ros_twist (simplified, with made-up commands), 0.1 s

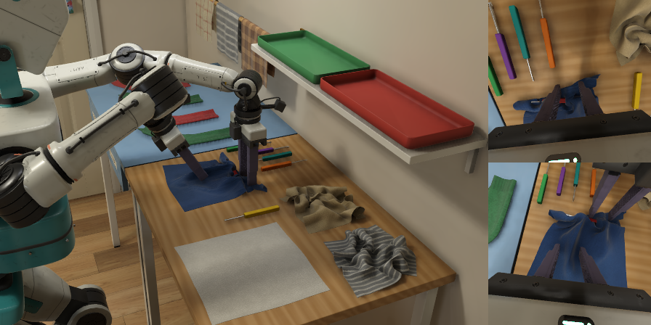R 483 80 798, 50 0 -87, 0 -100 0, 46. L 596 8 794, 1 0 -100, 0 -100 0, 42. Base. Camera 96 -1138 1554, 34 80 -50, 92 -39 0

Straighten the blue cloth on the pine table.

right_twist: {linear: {x: 0.000, y: 0.000, z: 0.000}, angular: {x: 0.00, y: 0.00, z: 0.00}}
right_gripper: {position: 0.006}
left_twist: {linear: {x: 0.000, y: 0.000, z: 0.000}, angular: {x: -0.01, y: 0.00, z: 0.03}}
left_gripper: {position: 0.032}
cmd_vel: {linear: {x: 0.000, y: 0.000}, angular: {z: 0.00}}
